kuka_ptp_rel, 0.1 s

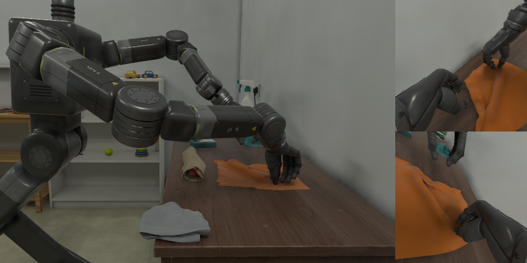R joints 64 32 -65 63 88 -47 -35, 630 -150 817, 8 11 -99, 61 78 13, 5, tips 15 37 124, 21 57 125, 4 57 125, -13 57 122, -28 60 109. L joints 106 21 -125 95 39 -37 99, 576 20 891, 15 -17 -97, -95 24 -19, 24, tips 15 -27 125, 21 -66 125, 4 -66 125, -12 -67 122, -28 -69 109. Torso joints 277. Base. Camera 374 -993 1108, 4 98 -18, 100 -3 1

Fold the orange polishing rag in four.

R: GRIP(7.5)
L: PTP_REL {A1 -0.27, A2 -0.49, A3 0.22, A4 -0.53, A5 0.15, A6 -0.68, A7 0.33}
L: GRIP(24.1)
